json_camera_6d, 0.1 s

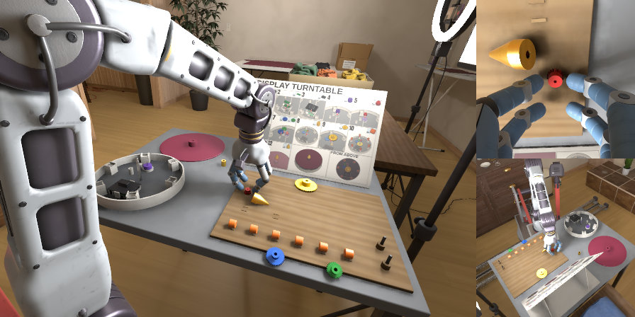R 33 69 666, 1 80 60, -94 -20 28, 24, tips 18 -20 146, 18 20 147, -18 20 147, -18 -20 147. Base. Camera 1168, 5 -88 -48
{"arm": {"position": [0.033, 0.069, 0.666], "rotation": [-0.339, 0.565, -0.752, -0.941, -0.196, 0.278], "gripper": 0.024, "thumb": [0.018, -0.020, 0.146], "index": [0.018, 0.020, 0.147], "middle": [-0.018, 0.020, 0.147], "ring": [-0.018, -0.020, 0.147]}, "base": [0.000, 0.000, 0.000]}

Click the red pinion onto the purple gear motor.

{"arm": {"position": [0.033, 0.071, 0.668], "rotation": [-0.340, 0.565, -0.752, -0.941, -0.196, 0.278], "gripper": 0.024, "thumb": [0.018, -0.020, 0.146], "index": [0.018, 0.020, 0.147], "middle": [-0.018, 0.020, 0.147], "ring": [-0.018, -0.020, 0.147]}, "base": [0.000, 0.000, 0.000]}
